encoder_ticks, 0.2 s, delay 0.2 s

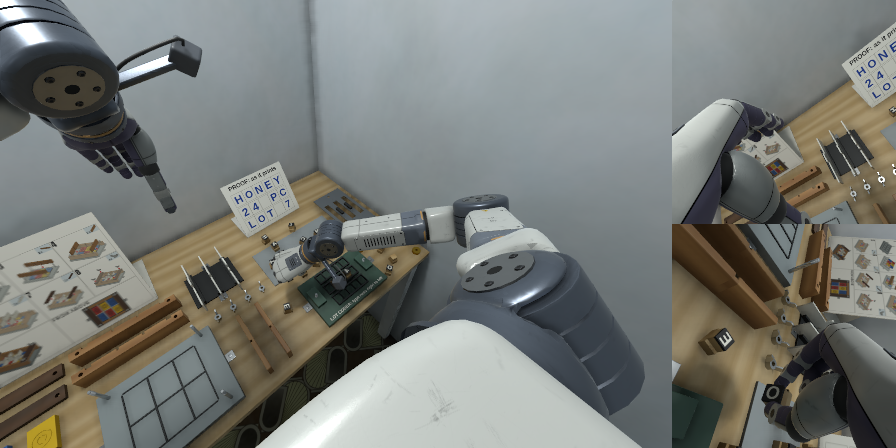R joints 34 57 -66 103 63 -29 -46, 503 -206 934, 41 -7 -91, 21 98 2, 5, tips 15 31 124, 16 58 126, 6 44 68, -10 40 60, -21 40 55. L joints 103 12 -77 99 68 -101 82, 518 -46 1350, 0 0 -100, -100 0 0, 96, tips 15 12 123, 21 -106 124, 4 -106 125, -13 -107 122, -28 -104 102. Torso joints 884. Camera 110 -51 1595, 51 -44 -74, -65 -76 0
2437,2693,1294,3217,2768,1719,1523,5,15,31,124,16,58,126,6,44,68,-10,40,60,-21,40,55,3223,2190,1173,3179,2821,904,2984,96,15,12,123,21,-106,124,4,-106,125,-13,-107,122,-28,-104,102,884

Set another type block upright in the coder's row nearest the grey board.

2443,2725,1347,3142,2968,1615,1707,0,16,44,120,18,45,121,6,44,64,-10,40,58,-21,41,52,3223,2190,1172,3179,2821,904,2984,96,15,12,123,21,-106,124,4,-106,125,-13,-107,122,-28,-104,102,884
